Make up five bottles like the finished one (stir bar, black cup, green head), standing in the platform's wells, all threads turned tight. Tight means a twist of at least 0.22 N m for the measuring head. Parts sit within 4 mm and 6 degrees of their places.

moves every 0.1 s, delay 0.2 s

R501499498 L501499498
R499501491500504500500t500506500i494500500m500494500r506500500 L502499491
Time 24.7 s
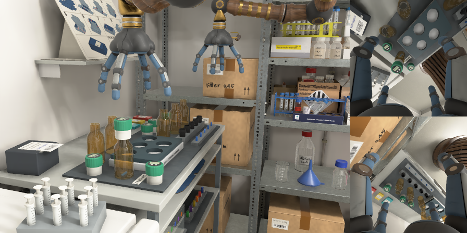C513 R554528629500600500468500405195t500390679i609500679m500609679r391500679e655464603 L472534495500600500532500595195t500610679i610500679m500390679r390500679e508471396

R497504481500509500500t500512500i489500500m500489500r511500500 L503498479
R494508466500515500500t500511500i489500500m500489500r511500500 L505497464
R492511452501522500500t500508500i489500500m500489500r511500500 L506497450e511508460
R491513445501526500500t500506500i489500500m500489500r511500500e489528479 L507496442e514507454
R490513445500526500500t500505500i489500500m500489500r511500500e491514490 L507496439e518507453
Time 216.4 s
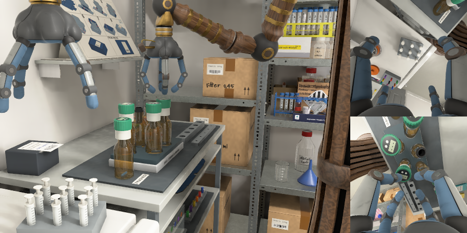C513 R494538538500600501481499598056t500462678i539496678m504538677r463503677e589502564 L439527416500600500550500586195t500610679i610500679m500390679r390500679e502464333

R492509552499454500500e501466548
R493512550499456500500m499501501e501467541
R493515548500458500500i501500500e500469535
R493518547500459501500e499470530
R493521545499459501500
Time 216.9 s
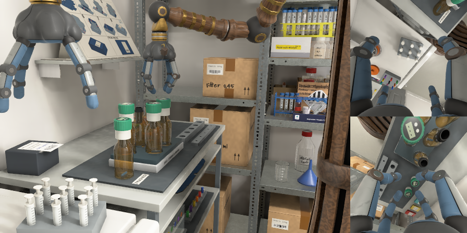C513 R488544567501600501409500542061t500460679i540500679m500541679r460500678e589481594 L439527416500600500550500586195t500610679i610500679m500390679r390500679e502464333

R494523544500460500500
R494527542500461500500
R494530540500461501500e488477514
R494533539500461501500e485478512
R495534538500463501500e483486505
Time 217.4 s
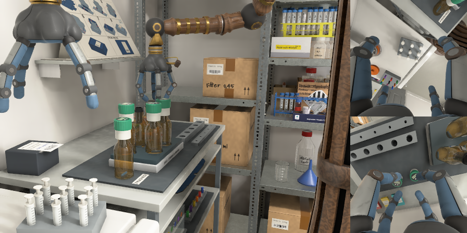C513 R484558591501600500406501467061t500460679i541500679m500541679r460500678e585468605 L439527416500600500550500586195t500610679i610500679m500390679r390500679e502463333

R496533532500467501500e483494499
R497525524501475501500
R499516514501484501500
R500507505500493501500
R501501501500498501500
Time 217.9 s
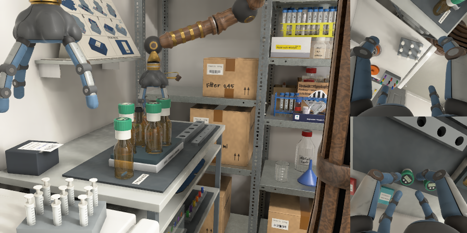C513 R481574607500600500436500424061t500460679i541500679m500541679r460500678e578463605 L439527416500600500550500586195t500610679i610500679m500390679r390500679e502464333

hold
hold
hold
R501500499
hold
R501500499
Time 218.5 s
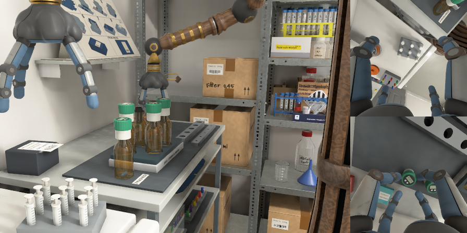C513 R481574607500600500437500422061t500460679i541500679m500541679r460500678e578464605 L439527416500600500550500586195t500610679i610500679m500390679r390500679e502464333

R501500499
hold
hold
R502509499
R502519499t500503500i498500500m500497500r502500500
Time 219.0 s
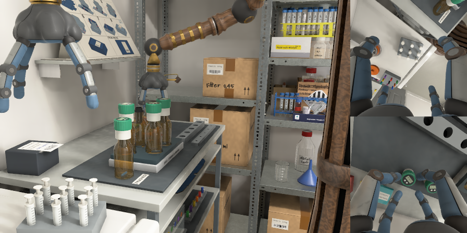C513 R481574607500600500437500422061t500460679i541500679m500541679r460500678e578464605 L439527416500600500550500586195t500610679i610500679m500390679r390500679e502464333

R501523499t500508500i492500500m500491500r507500500
R501519501t500512500i489500500m500488500r511500500
R502511500t500512500i488500500m500487500r511500500
Rt500501500i493500500m500498499r507500500
Rt500508495i491500495m499488494r509500495
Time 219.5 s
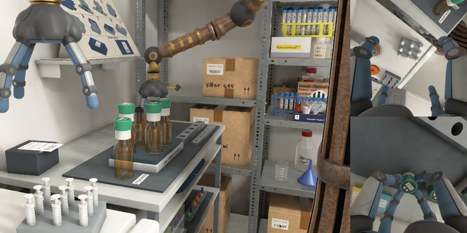C513 R481584607500600500437500422045t500468680i533500679m500533680r467500679e575468601 L439527416500600500550500586195t500610679i610500679m500390679r390500679e502464333

Rt500516490i480500488m500477487r520500488
R501501500t500521488i473500484m500470483r528500483
Rm500471484r527500485
Rt500519490i474500486
hold
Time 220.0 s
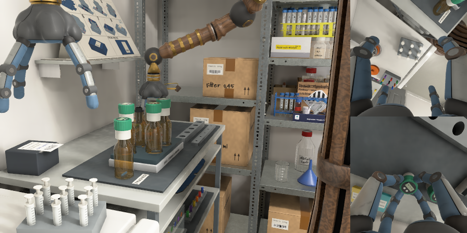C513 R481584607500600500437500422043t500469678i531500678m500532678r468500678e575468601 L439527416500600500550500586195t500610679i610500679m500390679r390500679e502464333

hold
R502498501
hold
R501499501
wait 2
R501488497500494500500
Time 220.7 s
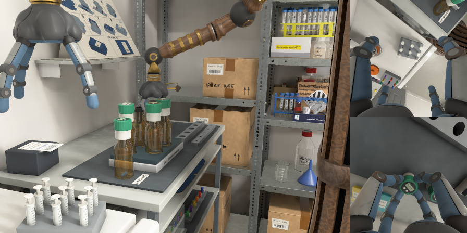C513 R481584607500600500437500422043t500469678i531500678m500532679r468500678e575468601 L439527416500600500550500586195t500610679i610500679m500390679r390500679e502464333

R501475492500485500500e501486511
R500463485500471500500e501477517
R500455477500457500500e498471519
R499451470500449500500e495466519
R499451466500445499500
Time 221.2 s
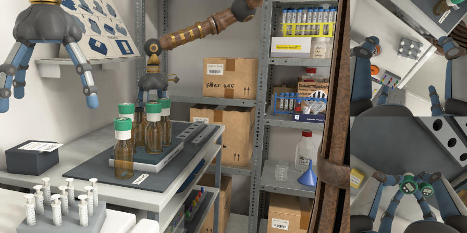C513 R480569600499600500474500403043t500469678i531500678m500532678r468500678e577459608 L439527416500600500550500586195t500610679i610500679m500390679r390500679e502464333

R498453462499444499500
R498454459499445499500e482466509
R498458456499445499500e478465506
R498461453499445499500e475468502
R500469451499444499500e473473498
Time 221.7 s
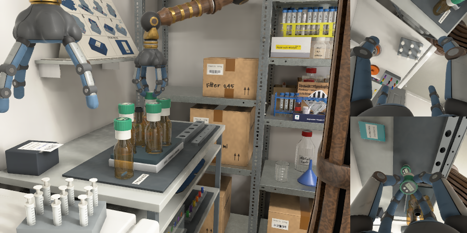C513 R479545580500600501570501429043t500469678i531500678m500532678r468500678e571440615 L439527416500600500550500586195t500610679i610500679m500390679r390500679e502463333

R502478450499444500500e473478495
R503490450499446500500e472485491
R505499452499450500500e471491487
R506505463500461499500
R505506477500475500500
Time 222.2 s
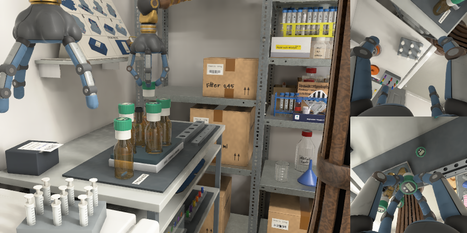C513 R480536553500600500597500523043t500469678i531500678m500532678r468500678e557429612 L439527416500600500550500586195t500610679i610500679m500390679r390500679e502464333

R504504488499487500500
hold
R501500500
hold
R501499500
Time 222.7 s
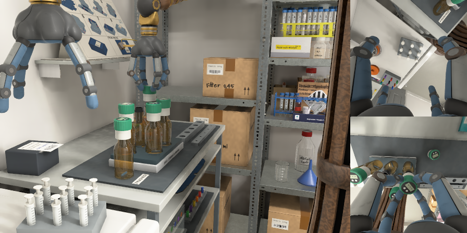C513 R481538546501600500589499546043t500469678i531500678m500532678r468500678e553429610 L439527416500600500550500586195t500610679i610500679m500390679r390500679e502464333

hold
Rm499472484r526499486
hold
R502501501
R502508501
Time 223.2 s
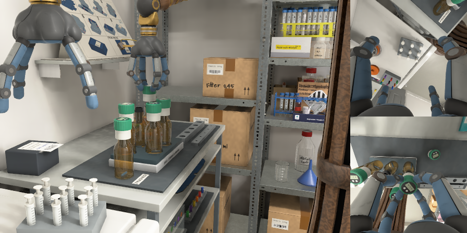C513 R480538546501600500589499546043t500468678i531500678m500531678r468500678e553429610 L439527416500600500550500586195t500610679i610500679m500390679r390500679e502464333

R502515501
R502517500
R502516500500503500500
R502511500500521500500
R502505501500540501500
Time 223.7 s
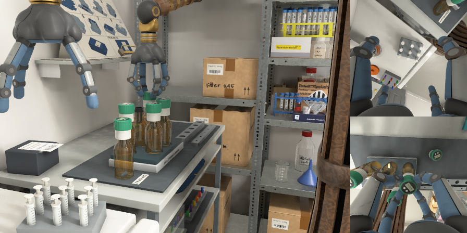C513 R481545546501600500590499544043t500468678i531500678m500531678r468500678e553433608 L439527416500600500550500586195t500610679i610500679m500390679r390500679e502464333

R503504501500549500500e510522498
R503504501500552500500e509522496
R502504500500552500500
R502504500500551500500
R503504501500551500500
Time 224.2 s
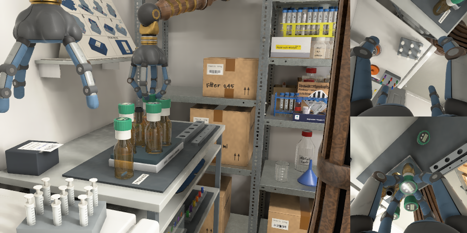C513 R480546546500600500592500460043t500468678i531499678m500531678r468500678e559444608 L439527416500600500550500586195t500610679i610500679m500390679r390500679e502463333

R502504500500551500500e510526492
R502504500500552499500e509526491
R502504501500552499500e510527489
R502504501500551500500i475500487m499472486e512528488
R502504501500552500500e512529486
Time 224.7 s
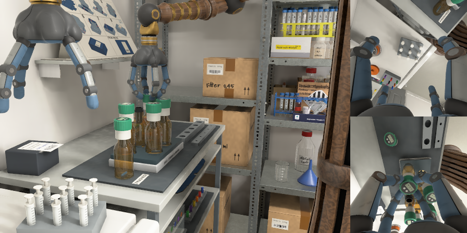C513 R480546546500600500519500402043t500468678i531500678m500531678r468500678e566458604 L439527416500600500550500586195t500610679i610500679m500390679r390500679e502464333

R503504501500553500500e512530484
R502504501500554500500e511530481
R502504501500554500500e510530479
R502504501500555500500e510530477
R502504501500556500500e510530475
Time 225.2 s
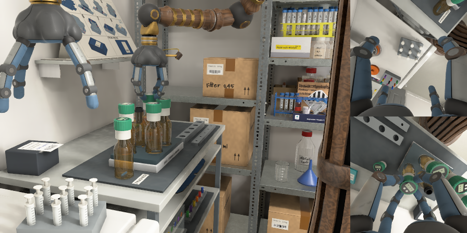C513 R480546546500600500428499430043t500469678i531500678m500532678r468500678e573473596 L439527416500600500550500586195t500610679i610500679m500390679r390500679e502464333

R502504501500556500500e509530472
R502504501500556500500e508529470
R502504501501557500500e506528468
R502504501501557499500e505526467
R502504500500556500500e504524467
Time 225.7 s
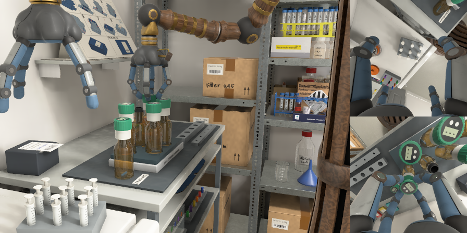C513 R480546546500600500404500528043t500469678i531500678m500532678r468500678e578489581 L439527416500600500550500586195t500610679i610500679m500390679r390500679e502464333

R502504501500556500500t500516492i479499489m499476488r523499489e504521467
R503504501501557500500t500507497i491500496m500489496r510500496e503519467
R503504501501557500500t500499500i500501500m500500501r499500500e501517468
R503503500500556500500i500501500m499501500e500514471
R502502500500554500500t500499500i501501500m499502500r498500500
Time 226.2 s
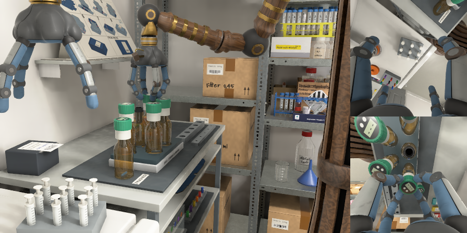C513 R480546546500600500478500597045t500467678i533499678m501532678r467500678e581500564 L439527416500600500550500586195t500610679i610500679m500390679r390500679e502464333

R502500501501538500500t500498500i501500500m499502499r498500500
R502498501t500497500i503500500m499503500r497500500
R502496501500487500500m499502500
R502496501500462500500m500501500r499500500e497490521
R502496501500448500500m500502500e497486530
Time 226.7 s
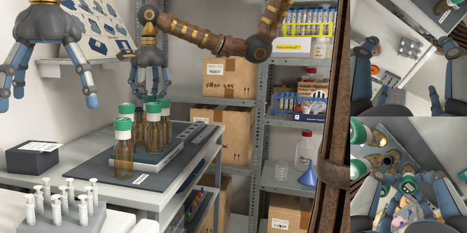C513 R480546546500600500522500597052t500464678i536499678m500536679r464500678e581503557 L439527416500600500550500586195t500610679i610500679m500390679r390500679e502464333

R502497501500444500500t500499500i501500500r499500500e496484532
R501498501500444500500t500498500i502500500
R501498501499444500500m500501500r498500500e494479534
R502498500499443500500r499500501
R502499500499443500500r499500501e492474533
